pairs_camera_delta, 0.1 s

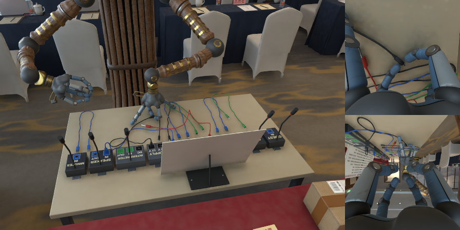R -444 -111 1387, 86 29 42, 20 -95 24, 38, tips 0 -28 179, 28 0 179, 0 29 179, -28 0 179. L -112 13 1599, 0 80 60, -53 -50 68, 24, tips 0 22 162, 145 0 159, 0 -21 162, -146 0 157. Base. Camera 965, 0 -80 -60

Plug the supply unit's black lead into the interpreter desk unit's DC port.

R: position x=+0 y=+0 z=+0 grip=-1 thumb thumb_x=+0 thumb_y=+1 thumb_z=+0 index index_x=+0 index_y=+0 index_z=+0 middle middle_x=+0 middle_y=+0 middle_z=+0 ring ring_x=+0 ring_y=+0 ring_z=-1 | L: position x=+0 y=+1 z=+0 rotation rx=-0.1 ry=+0.0 rz=+0.0 grip=-2 thumb thumb_x=+0 thumb_y=-2 thumb_z=+1 index index_x=+1 index_y=+0 index_z=-2 middle middle_x=+0 middle_y=+2 middle_z=+1 ring ring_x=+0 ring_y=+0 ring_z=+0 | base forward=+0 left=+0 turn_left=+0.0
